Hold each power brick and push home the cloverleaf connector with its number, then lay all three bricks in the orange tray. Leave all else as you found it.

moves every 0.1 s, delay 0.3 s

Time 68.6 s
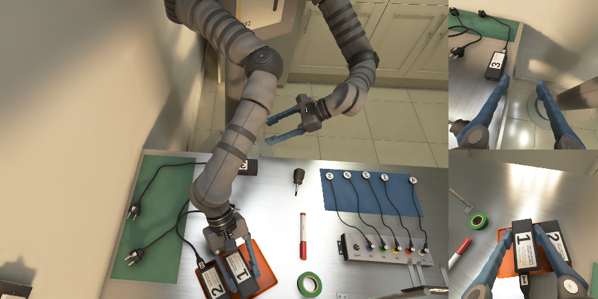C557 R511690277532571437411500455049e523617390 L534683389423564505506500600064e625667454

R496508498
R497507499500500500510
R498506499500500500506
R499504500
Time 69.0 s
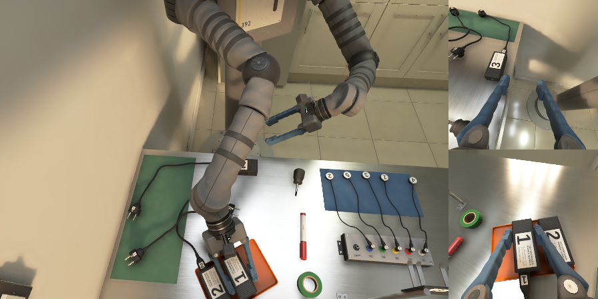C557 R509695276531571436410499456049e522621389 L534683389423564505506500600064e625667454

hold
hold
hold
hold
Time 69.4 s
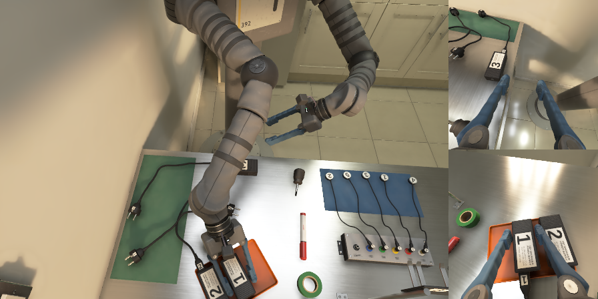C557 R509697276531571436410499456055e521622389 L534683389423564504506500600064e625667454

R499494500
R500487502500499500500
R500479509500497500500
R501476519500493500509
R502479535500488500500
R503484550500483500500
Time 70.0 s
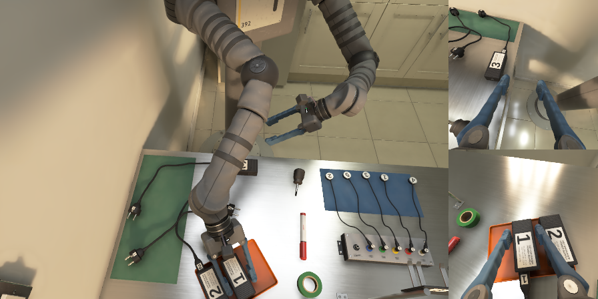C557 R509696276531571436410499456055e521621389 L534683389423564505506500600064e625667454

R502491564501479500500
R503495573501475500500
R503498578501474499500
R503499580501473499500
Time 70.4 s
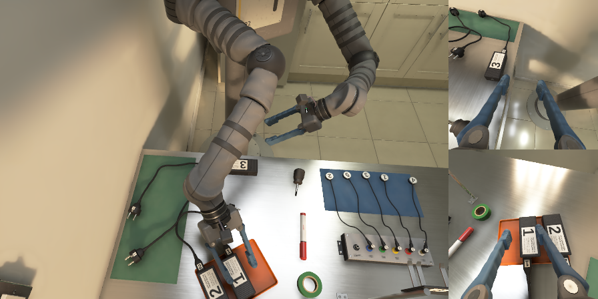C557 R509689285537571439415498447063e525615391 L534683389423564505506500600064e625667454

R503500580501473499500
R503500581502472500500
R503500581502472500500
R502500581502472500500
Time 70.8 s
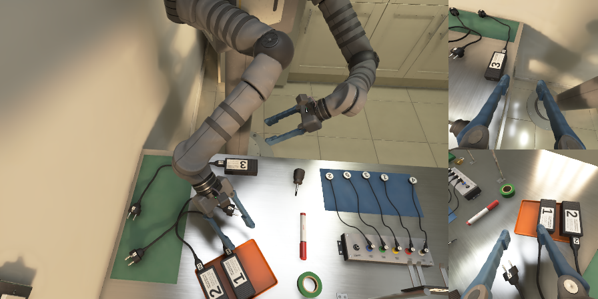C557 R509688308551571451432498427064e529608395 L534683389423564505506500600064e625667454

R502500581501472499500
R502499580501472499500e497485500
R502499575501474499500e496485499
R501499567502477499500e496485499
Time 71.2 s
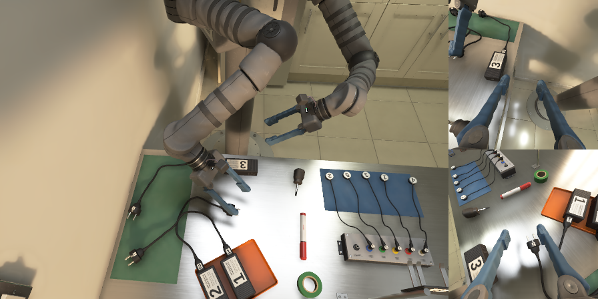C557 R510688333562571468455498410064e530602396 L534683389423564505506500600064e625667454

R501499552502482499500e497489499
R500500537502486499500e497493499
R500500521
R500500511
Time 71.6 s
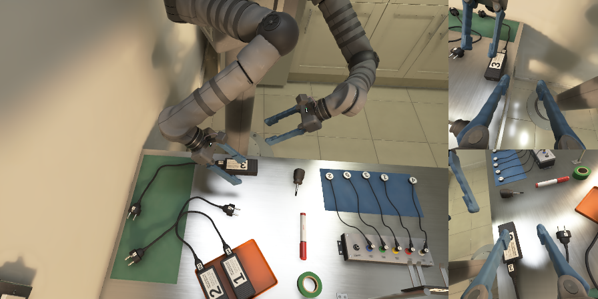C557 R510687357569571486481498402064e529598397 L534683389423564505506500600064e625667454

hold
hold
hold
hold
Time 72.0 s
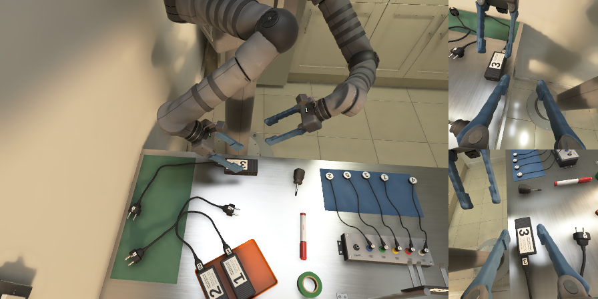C557 R510687366571571495493500400064e529596397 L534683389423564505506500600064e625667454

R501507500
R503515500
R505524500
R506529499
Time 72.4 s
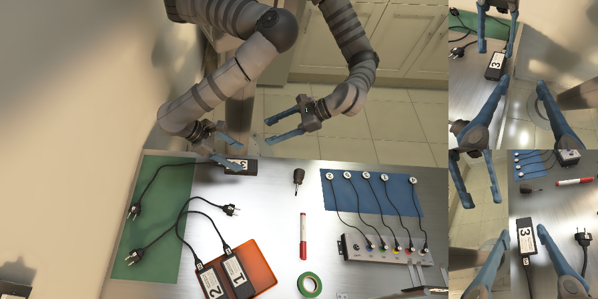C557 R510687366571571495493500400064e529596397 L534683389423564505506500600064e625667454

R505526499
R504520499499500500460
R502512500500500501460
R502506500500500501460
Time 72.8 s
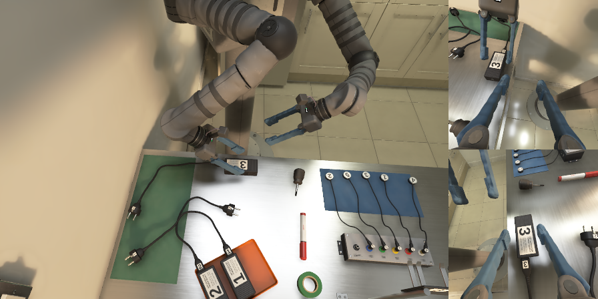C557 R512694366571571496494500400064e529600396 L534683389423564504506500600064e625667454

R501503500
hold
R500501501500500500460
R500501500500500500490
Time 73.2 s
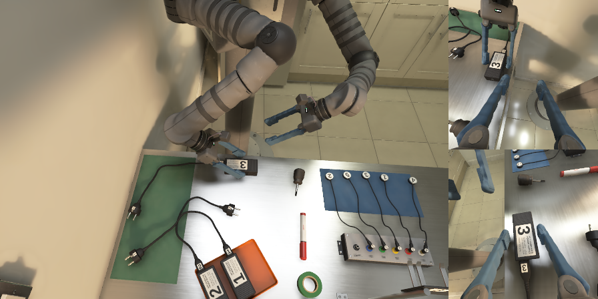C557 R513699366570571496494500400058e529604396 L534683389423564505506500600064e625667454

R500501500500500500490
R500501500500500500490
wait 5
R500493500
R500484499500501500500
R501474493499503500500e499475504
R502468485500506500500e498468505
R504470471500511500500e497469504
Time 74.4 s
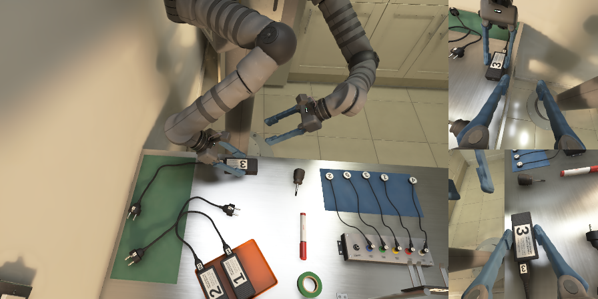C557 R513699366570571496494500400049e529604396 L534683389423564505506500600064e625667454

R505474458500516499500e497474504
R507481445500521500500e498480504
R508486437499524500500e498483503
R509491433499526500500e496483502
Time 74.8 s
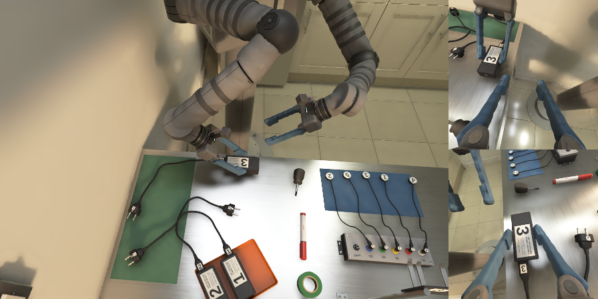C557 R513690362570571492488500401049e529596397 L534683389423564505506500600064e625667454

R509493431499527500500e498488502
R509496431500527500500e498491502
R508497431500527500500e499495501
R508500431499528500500e502502501
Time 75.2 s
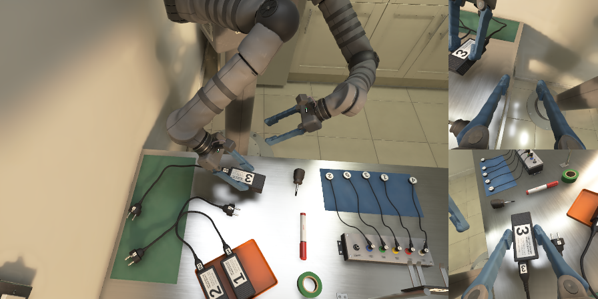C557 R516685344566571476465500406049e528590398 L534683389423564505506500600064e625667454

R507502431499528501500
R508504431499528501500
R508506432499527501500
R508506437499526500500
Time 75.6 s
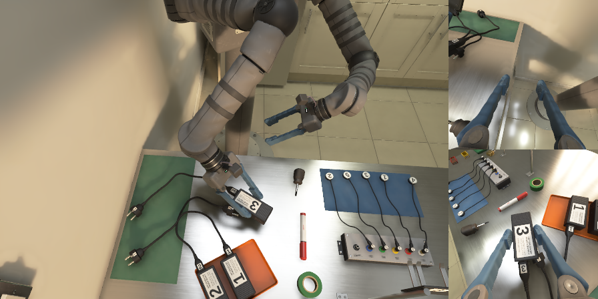C557 R518684322557571458440501420049e527588398 L534683389423564504506500600064e625667454

R507506444499523500500
R505505457499518500500
R504503470499513500500
R501502483
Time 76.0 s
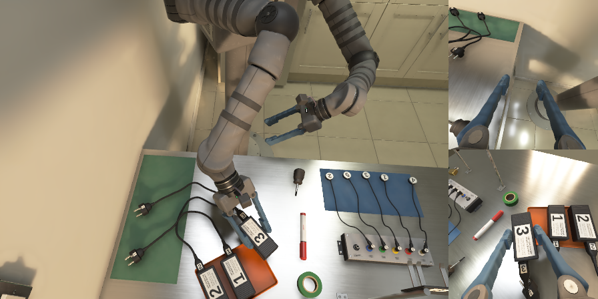C557 R521686301542571444420500441049e529594397 L534683389423564504506500600064e625667454

R501500492
hold
hold
hold
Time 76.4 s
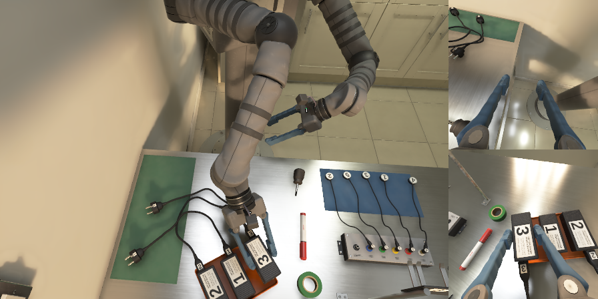C557 R522687289532571437411500455049e529599396 L534683389423564504506500600064e625667454

R500506500
R499512499
R498518498500501500500
R497520497
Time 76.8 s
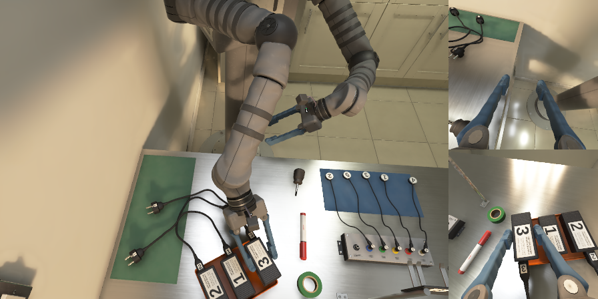C557 R523688288532571437410500456049e529599396 L534683389423564505506500600064e625667454

R495517497
R494513497
R496509497
R497508499500500500510
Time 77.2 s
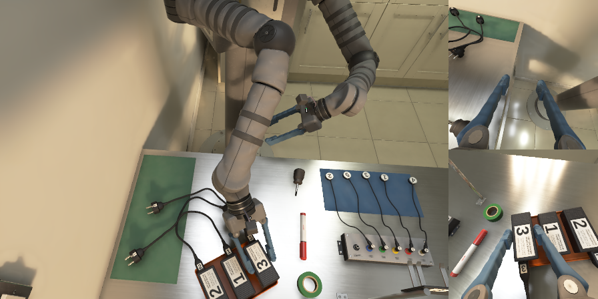C557 R522693288531571437410500456049e528602395 L534683389423564504506500600064e625667454

R499506499500500500506
R499504499
hold
hold
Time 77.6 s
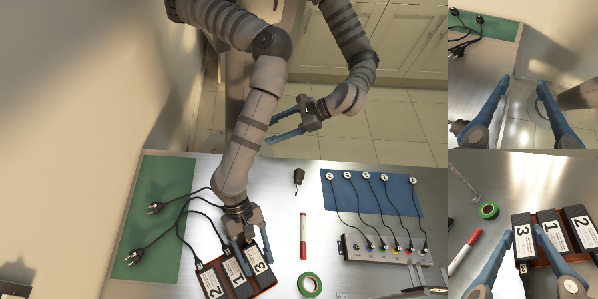C557 R521697287531571437410500456049e527605393 L534683389423564504506500600064e625667454

hold
hold
hold
hold
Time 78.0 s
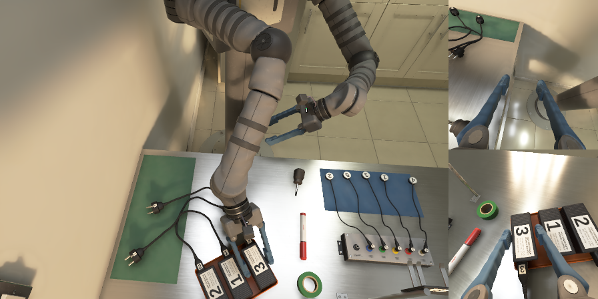C557 R521697287531571437410500456055e526606393 L534683389423564505506500600064e625667454

R500493501
R499484502
R497471507
R495464511e504468510
R495470511e499466506
Re490468499
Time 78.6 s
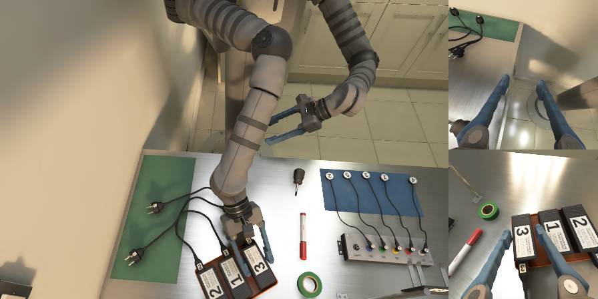C557 R520694287531571437410500456055e527605393 L534683389423564505506500600064e625667454

Re483472493
R500498501500500500525e479473490
R496486509e484467498
R490470522
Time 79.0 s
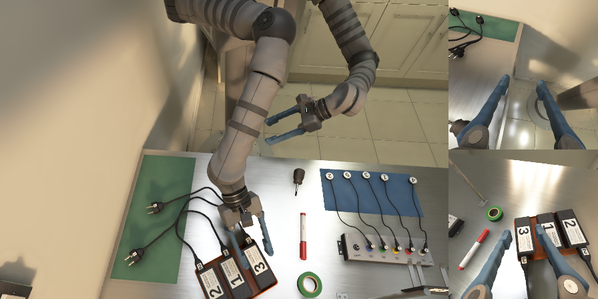C557 R519686290531571436410500456055e527595395 L534683389423564505506500600064e625667454

R485458532
R483455537
R485463532
R489472524e495468516
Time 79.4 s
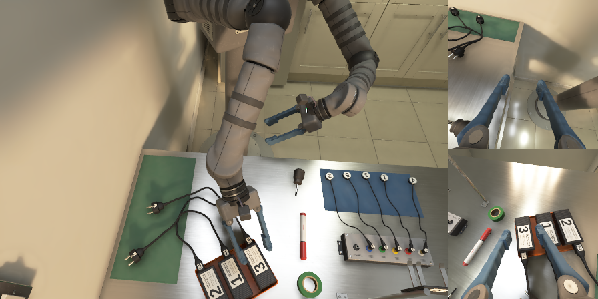C557 R517681293531570436410500457066e522585395 L534683389423564505506500600064e625667454

R494484515
R497492507
hold
hold
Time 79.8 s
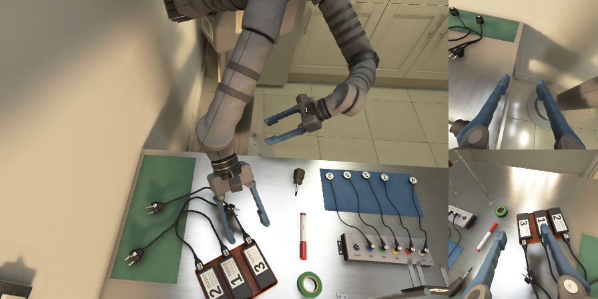C557 R513669303531570436410500457080e523572402 L534683389423564505506500600064e625667454

hold
hold
hold
hold
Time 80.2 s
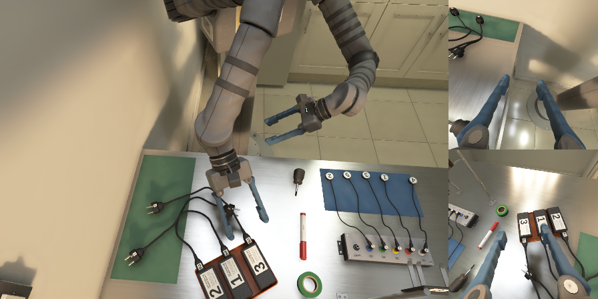C557 R512668304531571436410500456080e522569403 L534683389423564505506500600064e625667454

hold
hold
hold
hold
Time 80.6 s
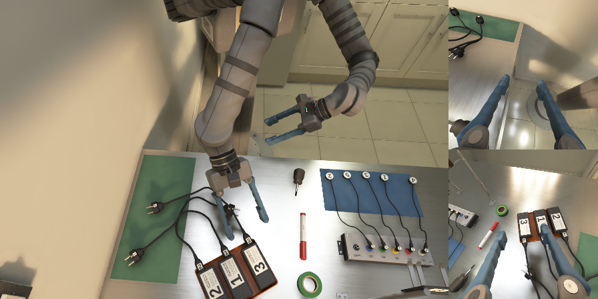C557 R512668304531571436410500456080e522569403 L534683389423564505506500600064e625667454

hold
hold
hold
hold
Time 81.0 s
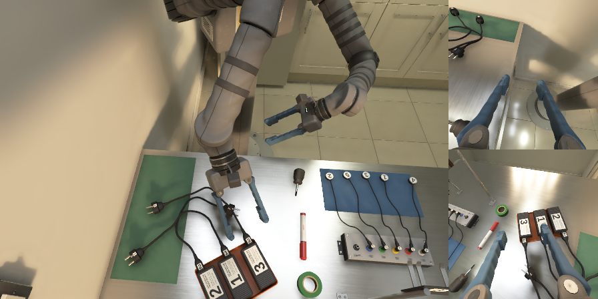C557 R512668304531571436410500456080e522569403 L534683389423564505506500600064e625667454

done
